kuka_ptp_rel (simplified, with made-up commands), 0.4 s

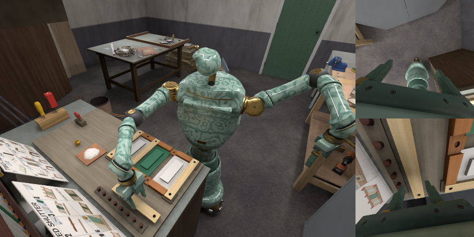R joints 95 20 -82 48 124 -98 161, 664 -162 87, 6 25 -97, -97 23 0, 52. L joints 41 131 -39 113 149 -92 67, 283 538 218, 0 0 -100, 70 -71 0, 110. Torso joints 283. Base. Camera 978 119 827, -75 -26 -61, -34 94 1

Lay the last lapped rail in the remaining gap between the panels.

R: PTP_REL {A1 -2.40, A2 0.21, A3 -0.06, A4 0.62, A5 -2.71, A6 3.35, A7 -1.47}
